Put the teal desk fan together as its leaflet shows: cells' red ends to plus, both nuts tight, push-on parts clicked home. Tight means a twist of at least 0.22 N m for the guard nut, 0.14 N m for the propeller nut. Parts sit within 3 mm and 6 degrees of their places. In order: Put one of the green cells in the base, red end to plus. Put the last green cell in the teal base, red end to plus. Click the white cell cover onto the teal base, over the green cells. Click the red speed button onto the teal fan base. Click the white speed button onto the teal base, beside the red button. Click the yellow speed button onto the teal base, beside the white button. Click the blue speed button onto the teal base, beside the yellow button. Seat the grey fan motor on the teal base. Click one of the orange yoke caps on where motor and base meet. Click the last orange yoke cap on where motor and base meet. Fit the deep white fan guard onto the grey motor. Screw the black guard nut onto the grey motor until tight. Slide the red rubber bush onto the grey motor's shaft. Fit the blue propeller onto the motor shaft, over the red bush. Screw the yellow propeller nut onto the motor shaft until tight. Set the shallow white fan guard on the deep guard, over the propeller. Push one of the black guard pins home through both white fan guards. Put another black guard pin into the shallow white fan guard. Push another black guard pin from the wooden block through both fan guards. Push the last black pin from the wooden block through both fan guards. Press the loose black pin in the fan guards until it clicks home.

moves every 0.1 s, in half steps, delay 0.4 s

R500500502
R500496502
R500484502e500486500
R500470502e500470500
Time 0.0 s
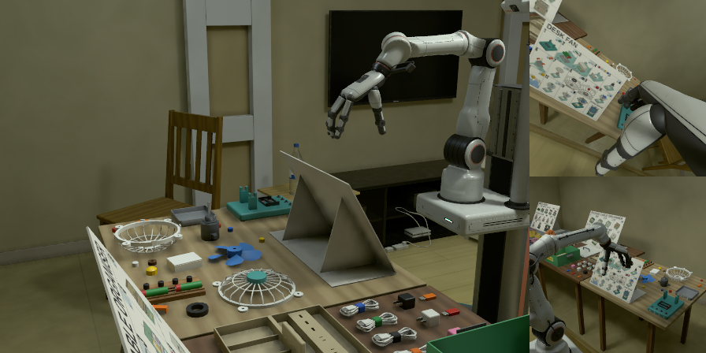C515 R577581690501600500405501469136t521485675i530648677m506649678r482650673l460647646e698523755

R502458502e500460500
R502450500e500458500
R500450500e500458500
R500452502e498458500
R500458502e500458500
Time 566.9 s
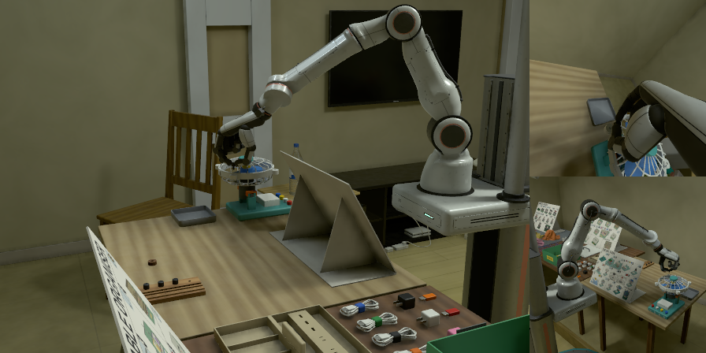C515 R474609690493600502408493538001t525549655i526580657m509563591r486560582l469558574e602497669

hold
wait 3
R502498498
hold
hold
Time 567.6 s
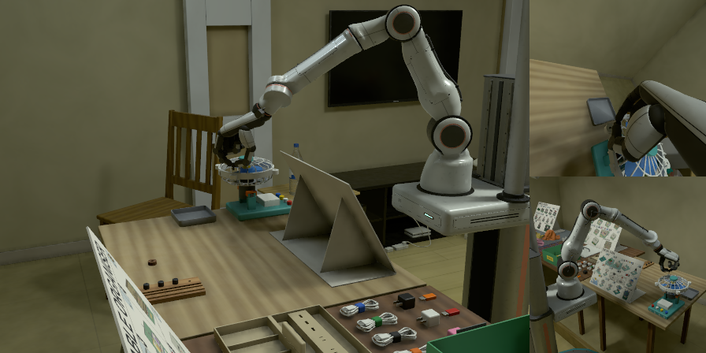C515 R474609690493600502408493538001t525549655i526580657m509563591r486560582l469558574e602497669

hold
R502506498
R500514496
R500516496
R500512498
R502508500
R502506500
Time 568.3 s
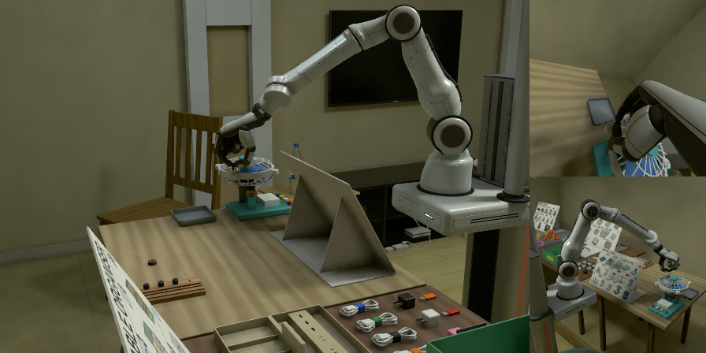C515 R474610689493600502408493538001t525549655i526580657m509563591r486560582l469558574e602497669

hold
hold
hold
hold
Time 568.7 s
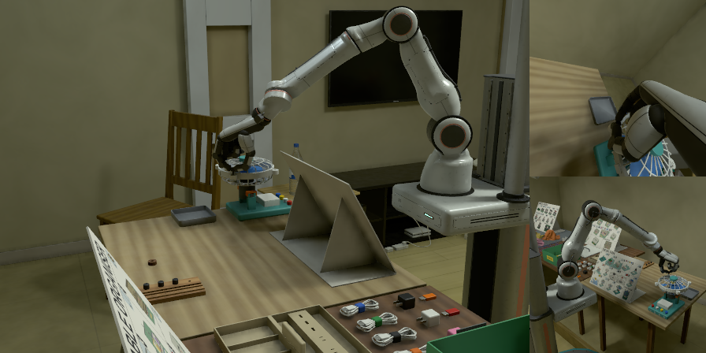C515 R474613689493600502408493538001t525549655i526580657m509563591r486560582l469558574e600498669

hold
R502506500t502506497i501494497m500500501l501500501
R502510500t502510496i501491495r500501499l501500500
R502512500t502511496i501490495m500501499r500501498
R502514500t502511496m500501498l500501499
R502508500i502490495m500501498r500501498l500501499
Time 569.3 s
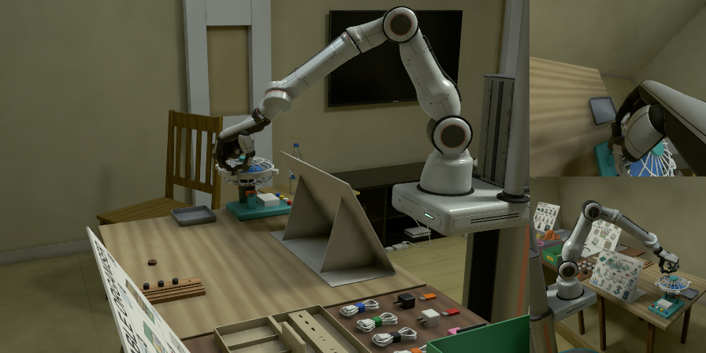C515 R474613689493600502408492538001t525549654i526580657m509563591r486560582l469558574e600498669

Rl500501499
hold
hold
hold
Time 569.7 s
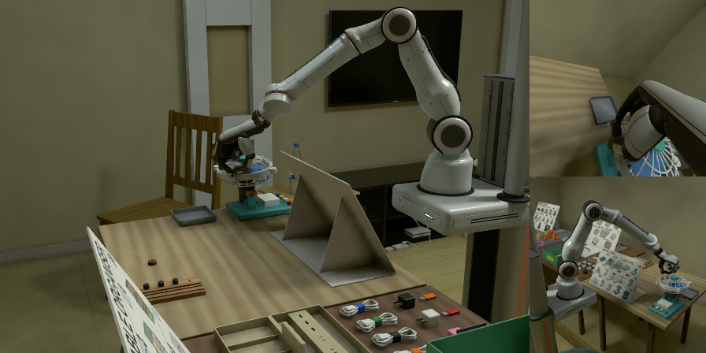C515 R474615689493600502408492537001t525550654i526580656m509564590r486561581l469559573e599499669

R504504500
R504502500
R504498502
R502496502
R502498500
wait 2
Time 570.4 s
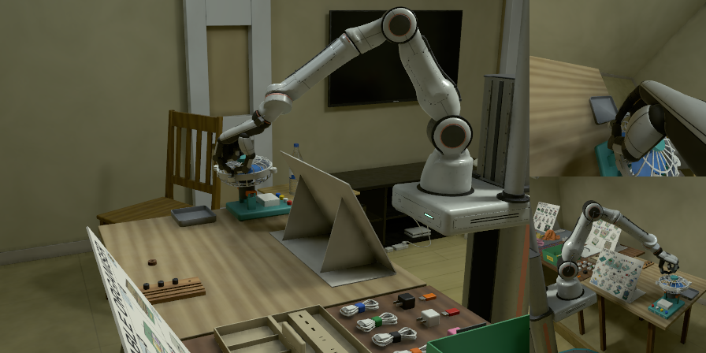C515 R474615689493600502408492537001t525550654i526580656m509564590r486561580l469560573e599499669

hold
hold
Rt501509497i501492497m500500499
R500500500t501508497i501493497
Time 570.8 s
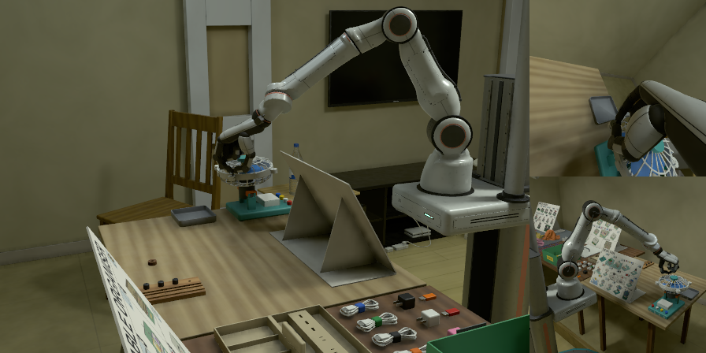C515 R474614689493600502408492538001t525550654i526580656m509564590r486561580l469560573e599499669

R498502500t501507498i501494498
R496502500t501506498
R496502500i501495498
R496502500t501505498
R498504500
R500506500
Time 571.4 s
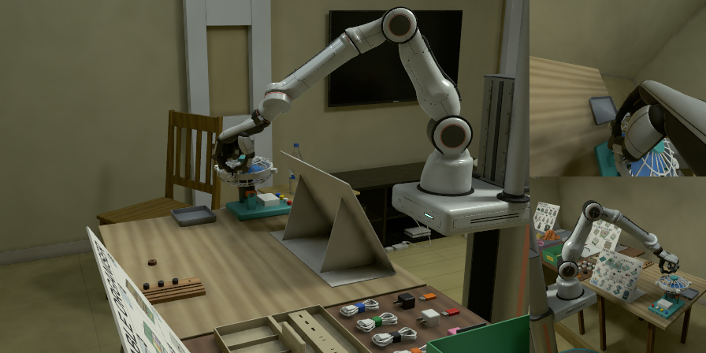C515 R474614689493600502408493538001t525550654i526580657m509564589r486561580l469560573e599499669

R502506500i501496498
R502508500
Rt501505499
hold
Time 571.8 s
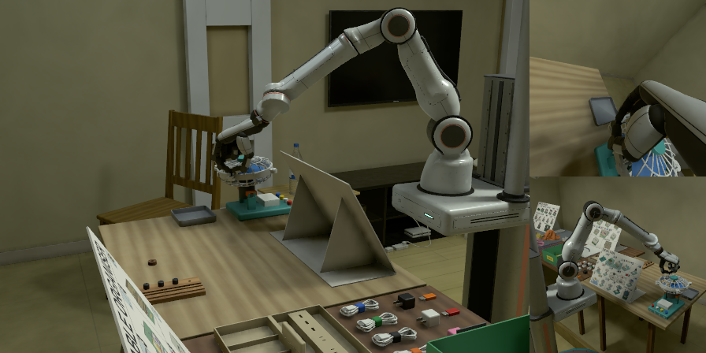C515 R473615689493600502408493538001t525549654i526580657m509564589r486561580l469560573e598499669

hold
hold
R504504502
hold
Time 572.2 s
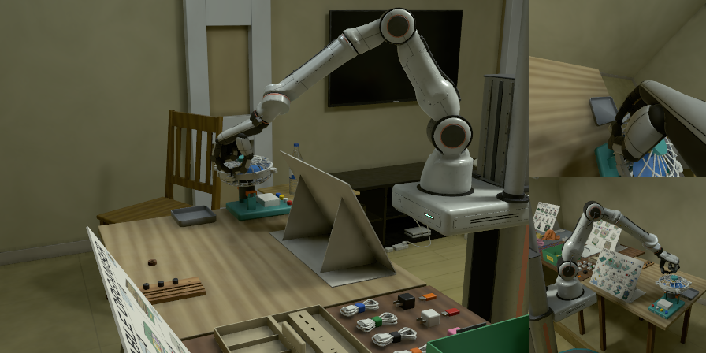C515 R472615688493600502408492537001t526550654i526580656m509564589r486561580l469560573e598499669

hold
hold
R504500500
R504496500
R504492500
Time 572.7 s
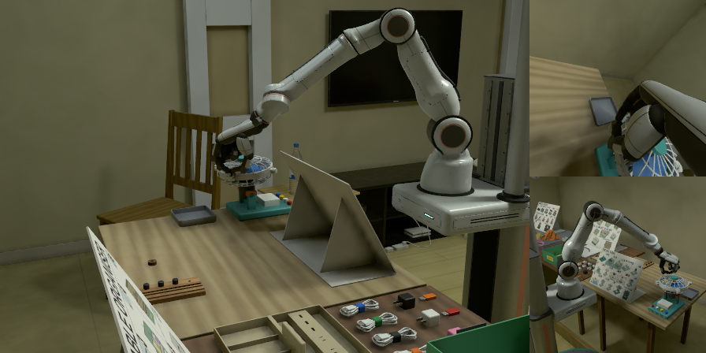C515 R472615689493600502408492537001t526550654i526580656m509564589r486561580l469560573e598499669

R504490500
R502486500
R502484500
R502482500
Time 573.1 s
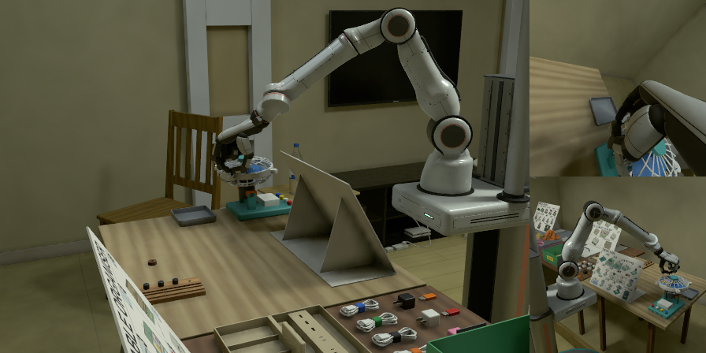C515 R473615689493600502408493538001t526550654i526580657m509564589r486561580l469560573e598499669

R502482500
R502486500t500504498
hold
hold
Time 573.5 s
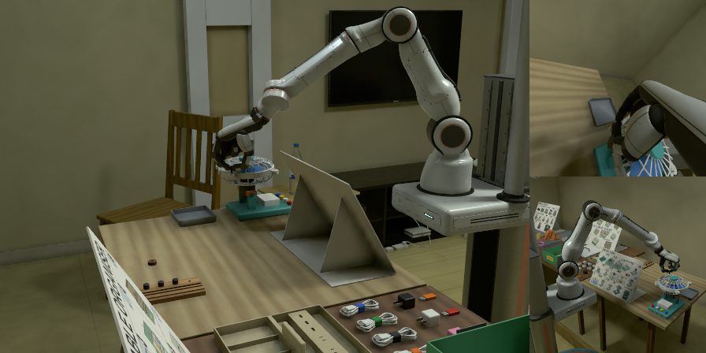C515 R473612689493600502408493538001t526550654i526580657m509564589r486561580l469560573e600499669

hold
hold
hold
hold
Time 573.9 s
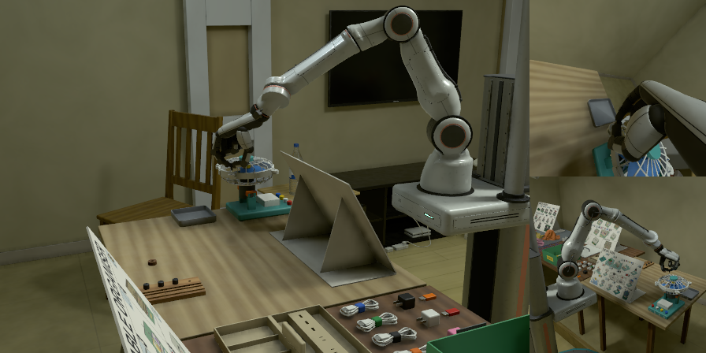C515 R473610689493600502408493538001t525550654i526580657m509564589r486561580l469560573e601498669

R502504500
R502510500
R502512500
R502510500
R504508500
R504506500
R502502500
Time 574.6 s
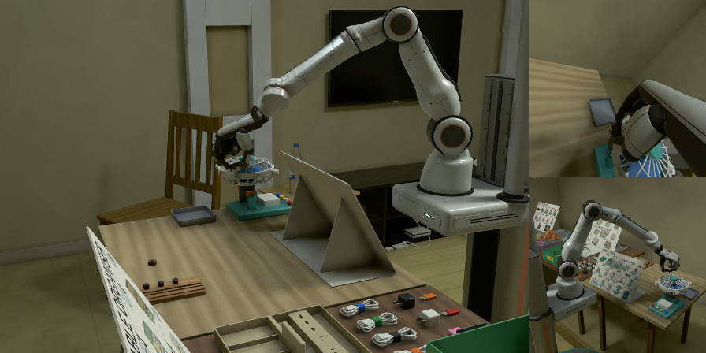C515 R473612689493600502408493538001t525550654i526580657m509564589r486561580l469560573e600498669

R502502500
hold
hold
hold
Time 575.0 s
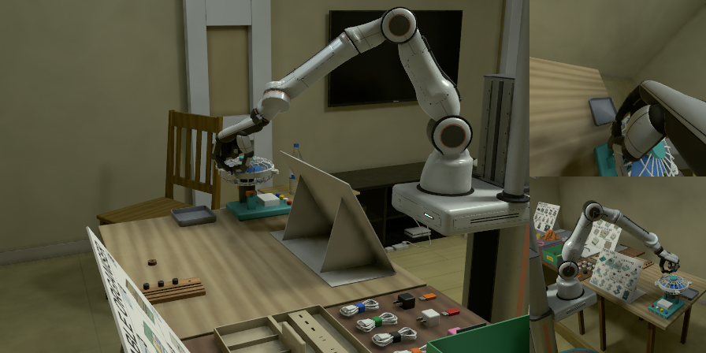C515 R473614689493600502408493538001t525550654i526580657m509564589r486561580l469560573e599499669

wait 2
R504498500
hold
R506496498
R508498499
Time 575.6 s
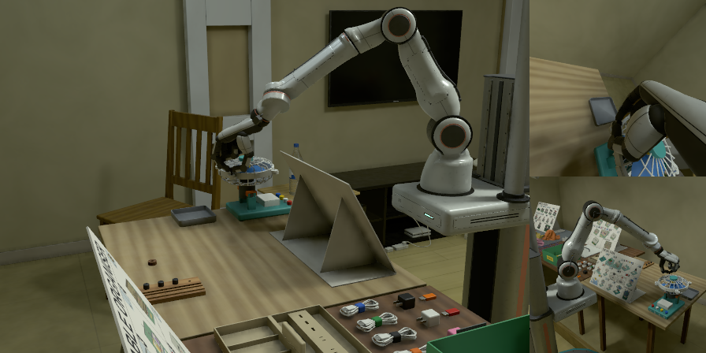C515 R473614689493600502408493538001t525550654i526580657m509564589r486561580l469560573e599499669

R508498497
R506498496
R506500498
hold
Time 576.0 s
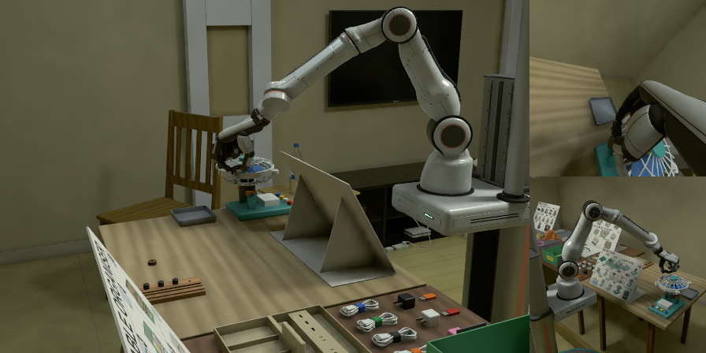C515 R473614688493600502408493538001t525550654i526580657m509564589r486561580l469560573e599499669

R504500500
R502502500
hold
hold
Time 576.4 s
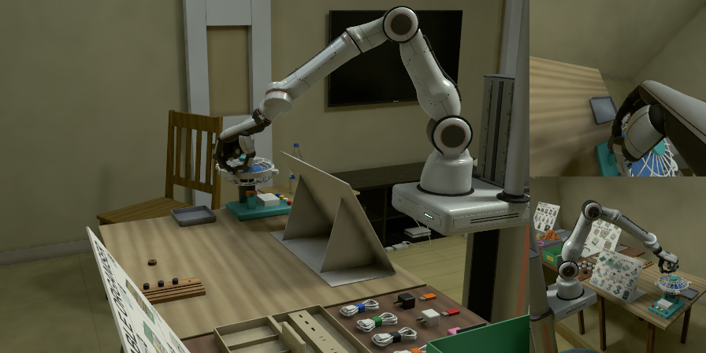C515 R474614688493600502408492537001t525550654i526580657m509564589r486561580l469560573e600498669

hold
hold
hold
hold
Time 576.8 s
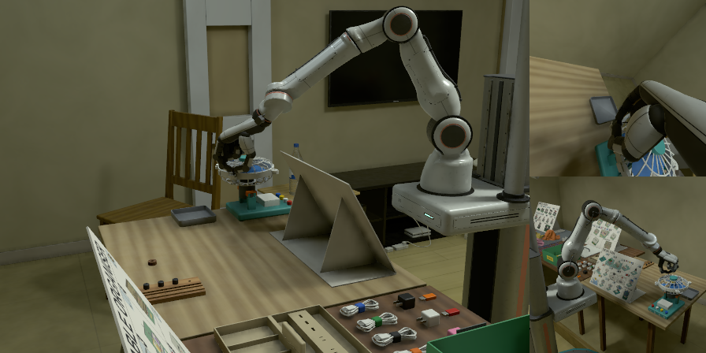C515 R474614688493600502408493538001t525550654i526580657m509564589r486561580l469560573e600498669

hold
R504496500
R502492500
R502486500
R500484502
R498484506
R495484508
R495486508
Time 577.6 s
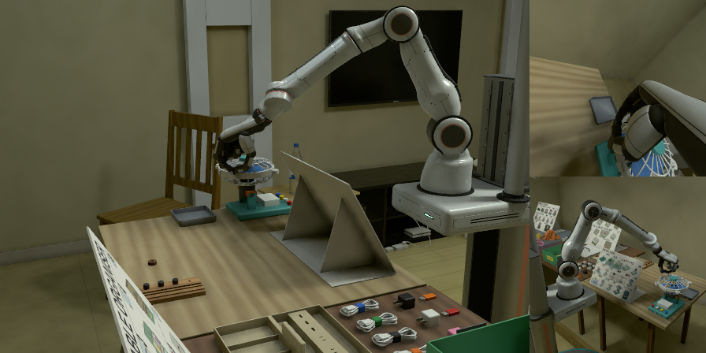C515 R475613688493600502408493538001t525550654i526580657m509564589r486561580l469560573e600498669

R497488508
hold
R500496502
hold
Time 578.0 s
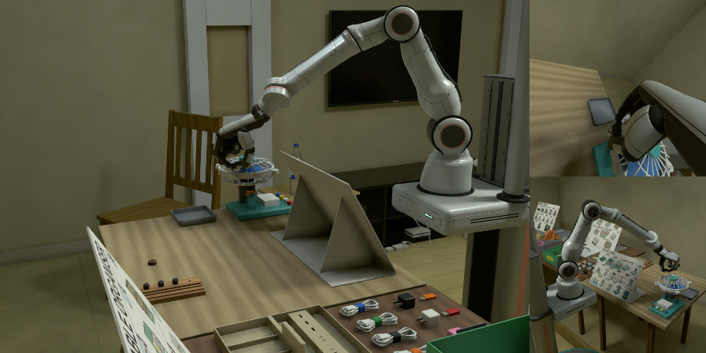C515 R473610689493600502408493538001t525550654i526580657m509564589r486561580l469560573e601498669

hold
hold
hold
hold
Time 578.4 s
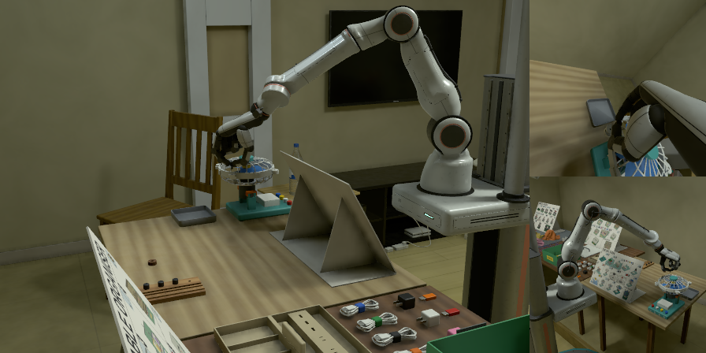C515 R473609690493600502408493538001t525550654i526580657m509564589r486561580l469560573e601498669

R502504500
R504508500
R504512500
R502512500
R502510500
R502506500
R504502498
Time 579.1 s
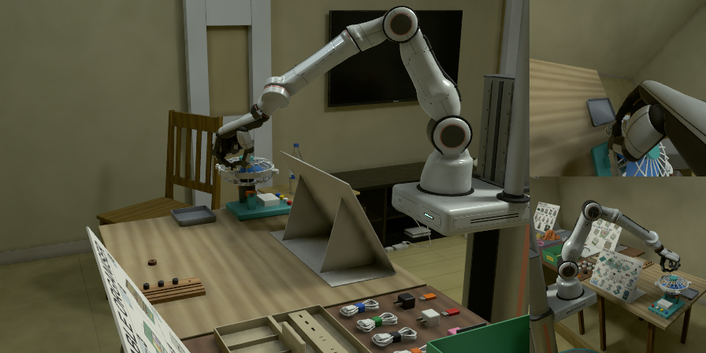C515 R473611690493600502408493537001t525550654i526580657m509564589r486561580l469560573e600498669

R504504498
R502502500
R502502500
hold
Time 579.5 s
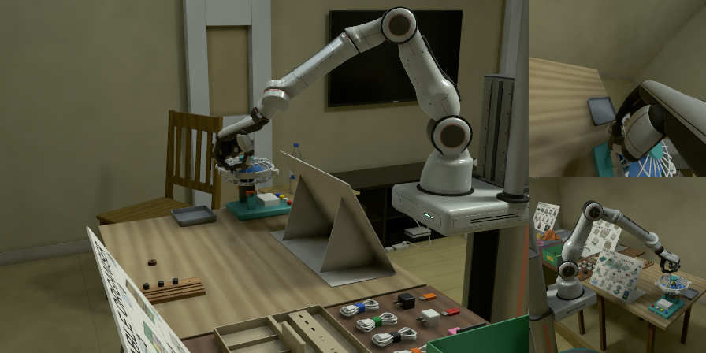C515 R473613690493600502408493538001t525550654i526580657m509564589r486561580l469560573e599499670

hold
hold
hold
hold
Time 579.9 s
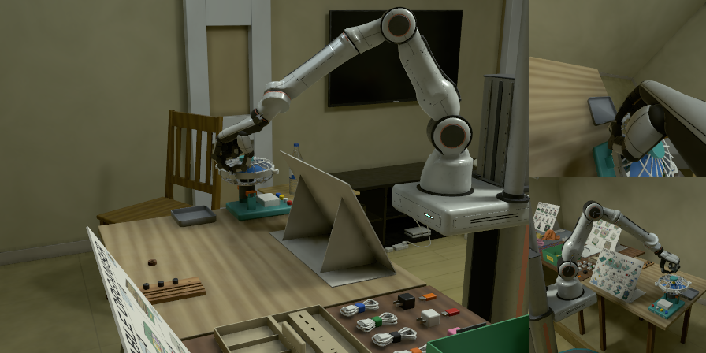C515 R473614690493600502408493538001t525550654i526580657m509564589r486561580l469560573e599499670

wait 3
R502500500
R502502500
R502502500
R502502500
hold
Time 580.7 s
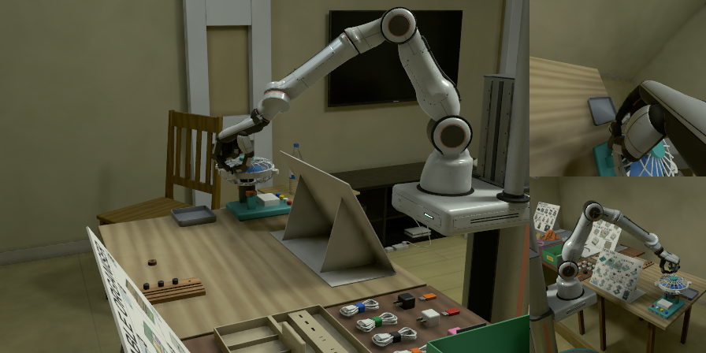C515 R473614690493600502408493538001t525550654i526580657m509564589r486561580l469560573e599499670

hold
hold
hold
hold
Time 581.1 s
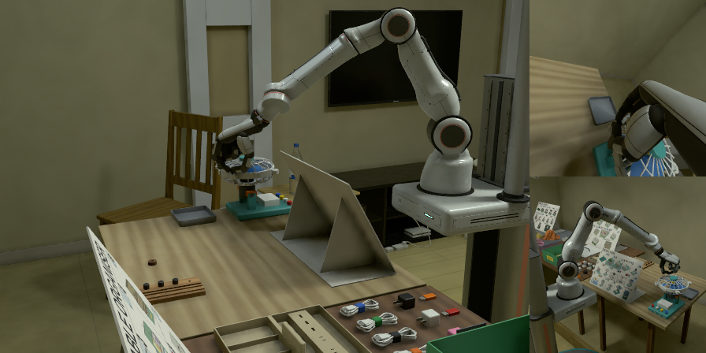C515 R473615690493600502408493537001t525550654i526580657m509564589r486561580l469560573e598499670

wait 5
R504498498
R506498496
hold
R504498498
R504498498
R504498498
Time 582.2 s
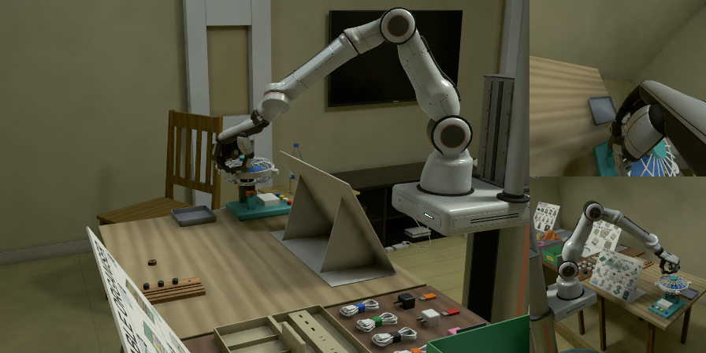C515 R473615690493600502408493538001t525550654i526580657m509564589r486561580l469560573e599499670

hold
hold
hold
hold
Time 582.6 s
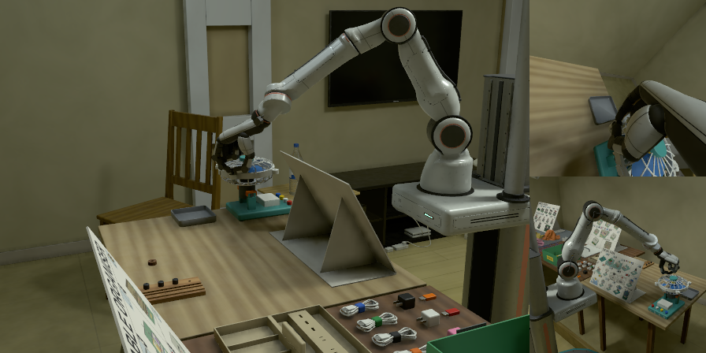C515 R474615689493600502408493538001t525550654i526580657m509564589r486561580l469560573e599499669

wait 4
R504500500
R504502498
R502504498
hold
R502502500
hold
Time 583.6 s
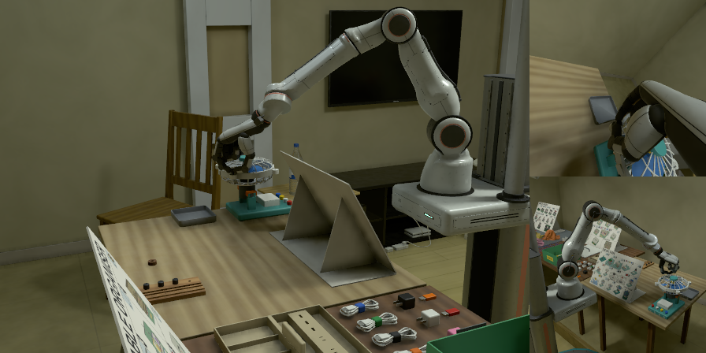C515 R474615689493600502408493537001t525550654i526580657m509564589r486561580l469560573e599499669

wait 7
R502498500t500503499i500497499
Rt500501500i500499500
Rt500499500i500501500
Rt500499500i500501500
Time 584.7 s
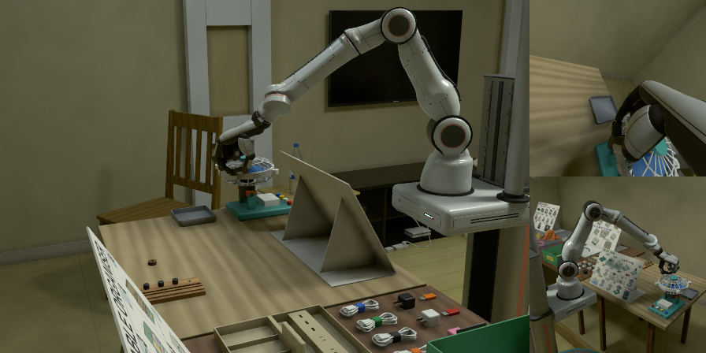C515 R474616689493600502408493538001t525550654i526580657m509564589r486561580l469560573e599499669

Rt500498500i500502500
Rt500497500i500502500
Rt500494500i499507499m500499503r500499502l500499502
Rt500494500i499508499m500499508r500498506l500500504
Rt500497501i499506500m500497510r500498505l500498505
Rm500499510r500496506l501497508
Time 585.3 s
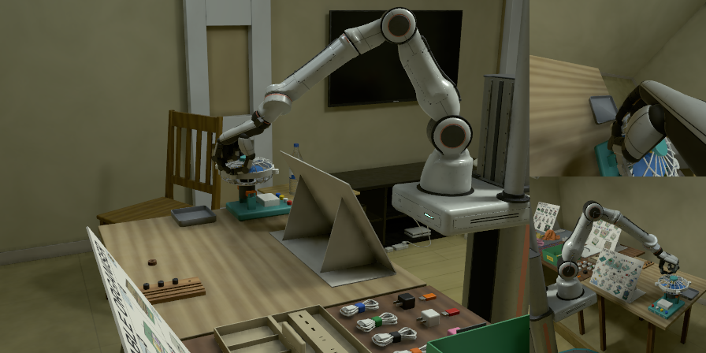C515 R474616689493600502408493538003t525548654i526582657m509564589r486561580l469560573e599499669

R502496500m499500508r500497505
R502490500r500498505l501498504
R504482502m500500503l501500502
R508472507r500500503l501500502
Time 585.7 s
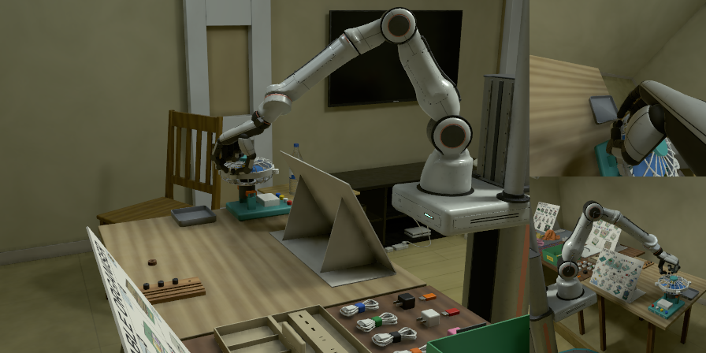C515 R474616689493600502408493538012t525542655i525590656m509561598r486559585l468558577e599499669

R511466513r500501502
R516466523r500501502
R520468530
R518474525
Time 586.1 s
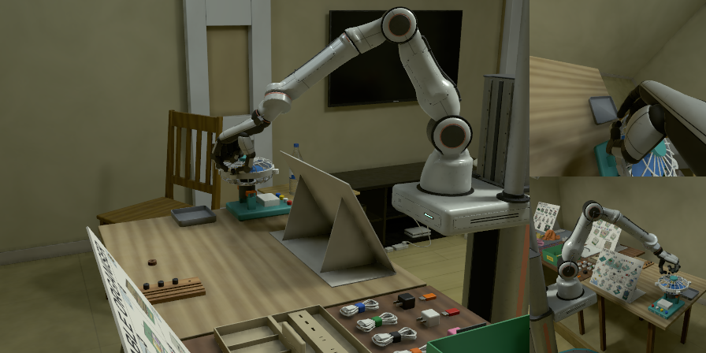C515 R474613689493600502408493538012t525543655i525591657m509561605r486556591l470556583e601498669

R513482515
hold
hold
hold
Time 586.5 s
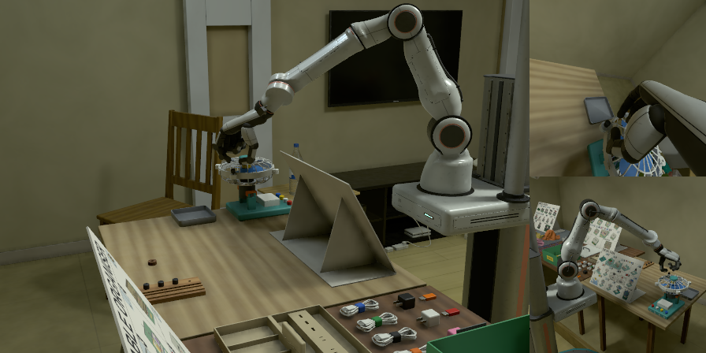C515 R477607694493600502408492538012t525543655i525591657m509561605r486557593l470556584e604496670

hold
R502498500
hold
hold
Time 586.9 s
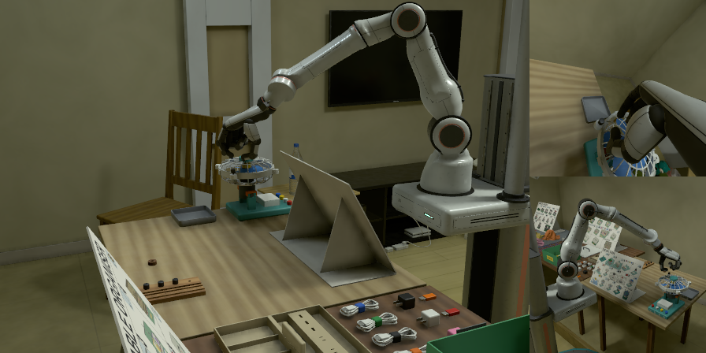C515 R478605696493600502408492538012t525543655i525591657m509561605r486557593l470556584e606495670

R505490508t499499500
R509482519
R519480543500500498500
R525486566500500496500
R527496570
R524508560498500498500
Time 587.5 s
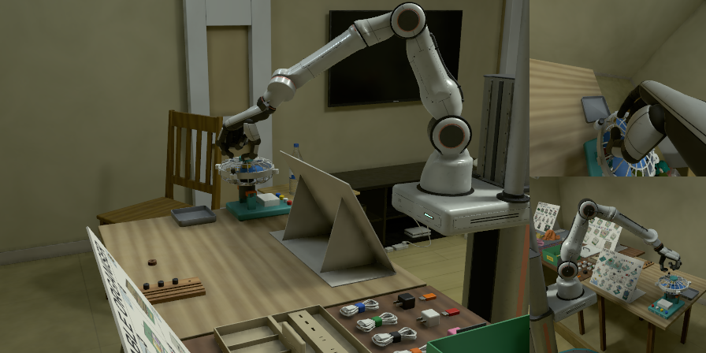C515 R478605696493600502408493538012t525543655i525591657m509561605r486557593l470556584e606495670

R513518535500500498500
R505520512
R502512500
hold
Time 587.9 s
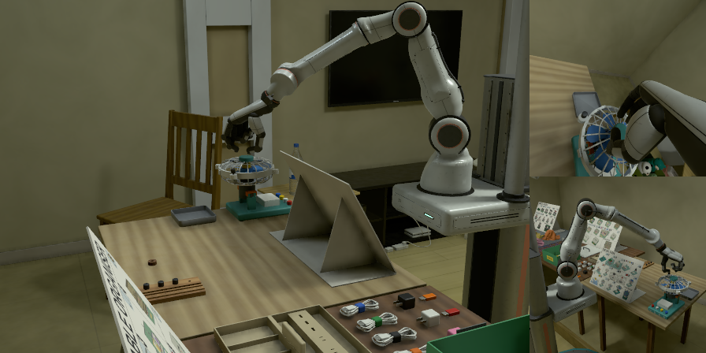C515 R483602710494600502407494537013t524542655i525591657m509561605r486557593l470556584e609495674

hold
hold
hold
R502506500
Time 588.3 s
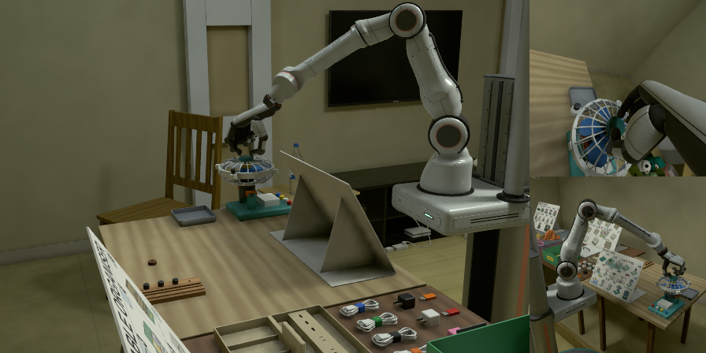C515 R484606713495600502407495537013t524542655i525591657m509561605r486557593l470556584e607495675

R502512500
R502514500
R504514498
R504518498
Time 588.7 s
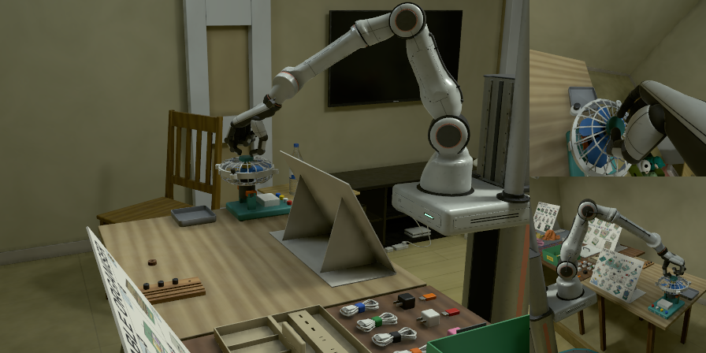C515 R484606713495600502407495538013t524542655i525591657m509561605r486557593l470556584e608495675

R504522498i500501500
R502524500t501500501
R504526500t501499502i499501501
R504526500
